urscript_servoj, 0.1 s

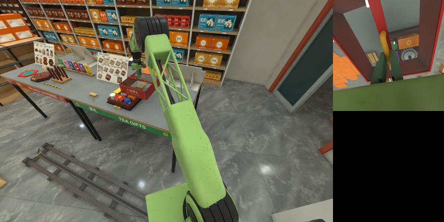R joints -7 49 68 0 63 137, 1034 123 212, 1 0 -100, -76 64 0, 11. Torso joints 619. Base. Head -16 43. Camera 20 172 745, 70 -20 -69, -28 -96 0
servoj([-0.1264, 0.8484, 1.1916, -0.0015, 1.0960, 2.3984])
rq_move(227)
set_torso([0.619])
set_base([0.000, 0.000, 0.0000])
set_head([-0.2797, 0.7574])

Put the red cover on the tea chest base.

servoj([-0.1807, 0.8683, 1.1428, -0.0018, 1.1251, 2.4524])
rq_move(255)
set_base([0.000, 0.000, 0.0001])
